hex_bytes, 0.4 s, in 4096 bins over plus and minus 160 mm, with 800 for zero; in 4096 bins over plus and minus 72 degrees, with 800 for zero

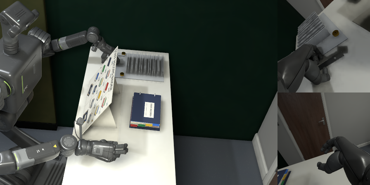R 23 1182 946, 62 53 58, 78 -29 -56, 35, tips 15 22 124, 24 72 125, 7 72 125, -10 40 66, -21 39 60. L -56 1378 1714, 0 100 0, -100 0 3, 16, tips 17 -26 106, 17 -69 107, 6 -44 74, -10 -40 66, -22 -39 60. Base. Camera 1383, 6 68 73, 100 -9 0

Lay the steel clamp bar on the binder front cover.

800800800800800800A2B8008008008008008008008008008008008008008008007FC7FF82C800800800D62800800800800800800800800800800800800800800800800800800
